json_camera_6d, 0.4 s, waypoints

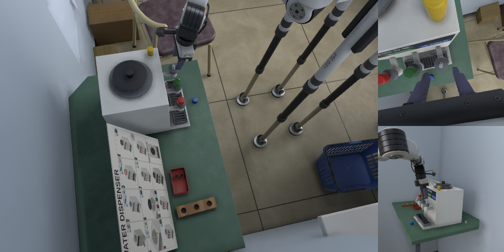R -43 -244 1048, -25 37 89, -20 -92 33, 48. Base. Camera 1121, 5 -35 -94
{"arm": {"position": [-0.043, -0.244, 1.048], "rotation": [-0.948, 0.098, -0.303, -0.201, -0.923, 0.329], "gripper": 0.048}, "base": [0.000, 0.000, 0.000]}

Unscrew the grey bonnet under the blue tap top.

{"arm": {"position": [-0.057, -0.243, 1.046], "rotation": [-0.948, 0.097, -0.303, -0.199, -0.924, 0.327], "gripper": 0.048}, "base": [0.000, 0.000, 0.000]}
